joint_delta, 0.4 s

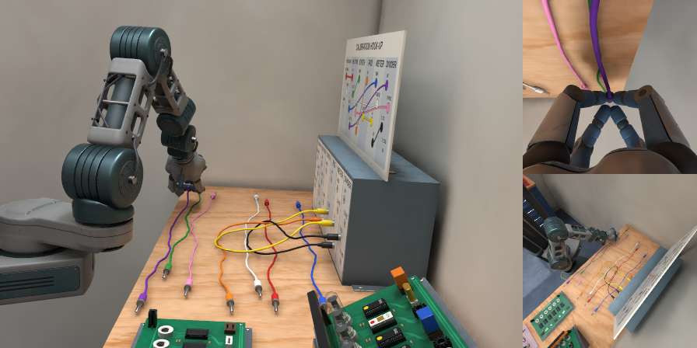R joints 41 -90 21 120 -12 -9 -58, 475 331 66, 31 68 -66, -45 72 53, 12, tips 0 -19 156, 19 0 156, 0 12 153, -10 0 153. Torso joints 548. Base. Camera 87 -1054 447, 40 89 -23, 92 -39 6

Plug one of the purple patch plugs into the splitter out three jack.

R490458429529687537689488t500510496i484500492m500492496r507500496 B500500500
